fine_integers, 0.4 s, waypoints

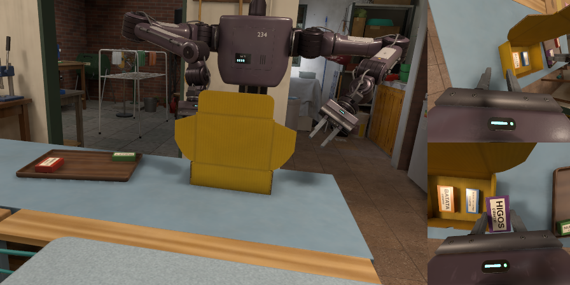R 471 -138 922, 26 4 -97, 17 -99 0, 49. L 462 254 959, 39 -57 -72, -27 -82 50, 33. Base. Camera 1494 118 1200, -95 -18 -26, -20 98 6
47097,-13849,92171,-30842,-2608,-4064,4920,46180,25411,95859,24703,-1937,6183,3349,0,0,0

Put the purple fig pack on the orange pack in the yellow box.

47934,2512,91595,-31144,-277,-4099,4669,46133,25475,95814,24702,-1943,6187,3349,-9,1,-2
